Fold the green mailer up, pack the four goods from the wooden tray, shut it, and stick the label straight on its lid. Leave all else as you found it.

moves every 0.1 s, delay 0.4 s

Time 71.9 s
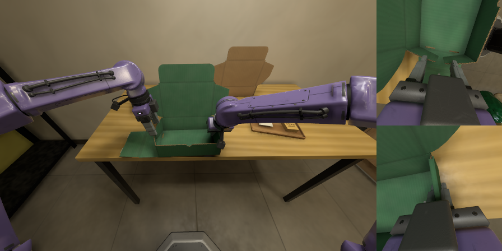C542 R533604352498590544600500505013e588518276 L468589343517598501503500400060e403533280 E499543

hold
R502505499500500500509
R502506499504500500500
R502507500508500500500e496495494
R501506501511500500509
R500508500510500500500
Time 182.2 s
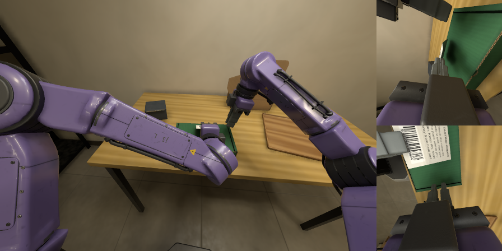C539 R544578349483598501506500600012e598560287 L519575340504538593498593462000e440520291 E509540

R471500503500500494500 L500517499
R458500504501500491500e463489514 L499519497
R451500505501500490500 L498519496
R450502504501500490500 L499520494e508504505
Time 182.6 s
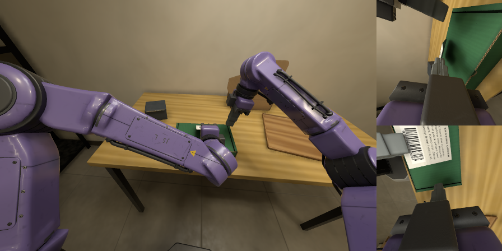C539 R544578349483598501506500600000e598560287 L519577340505538593498593462000e440520291 E509540

R453506503501500490500 L500520494e509505505
R463519500501500492500 L500519494
R474531497 L500517495
R486537495 L500512496
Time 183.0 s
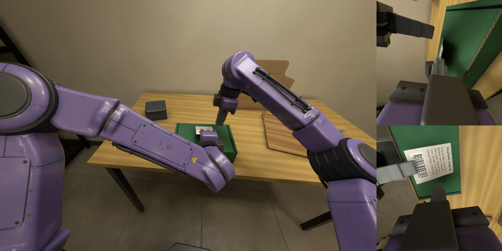C539 R532579350491600501506499600000e589557290 L519582339505538593498593462000e443521292 E509540

R494536494500500499500e506523504
R498529496
R499521497
R499512499
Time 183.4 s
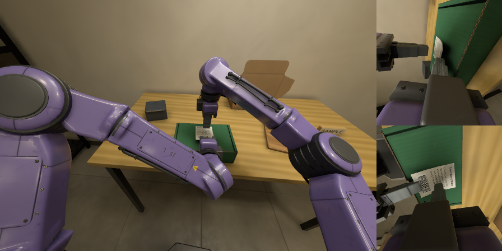C539 R521584350500600502506498600000e578556293 L519588337505538593498593462000e446522293 E509540

hold
hold
hold
L500497500501500500513
